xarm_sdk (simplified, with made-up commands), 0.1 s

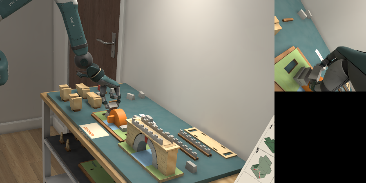R 566 -122 94, 7 -29 -96, 99 12 3, 22, tips 15 21 124, 16 72 125, 6 43 68. Base. Camera -21 -1552 732, 41 84 -35, 91 -42 7
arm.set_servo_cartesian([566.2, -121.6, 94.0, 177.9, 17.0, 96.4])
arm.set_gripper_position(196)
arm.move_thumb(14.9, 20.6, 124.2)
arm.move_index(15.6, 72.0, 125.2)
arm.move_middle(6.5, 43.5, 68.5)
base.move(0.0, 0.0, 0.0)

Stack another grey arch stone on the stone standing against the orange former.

arm.set_servo_cartesian([566.2, -121.6, 92.9, 177.9, 16.9, 96.6])
arm.set_gripper_position(63)
arm.move_thumb(16.8, 24.6, 124.1)
arm.move_index(16.1, 68.1, 124.5)
arm.move_middle(6.4, 43.4, 69.0)
base.move(-0.1, 0.0, 0.0)
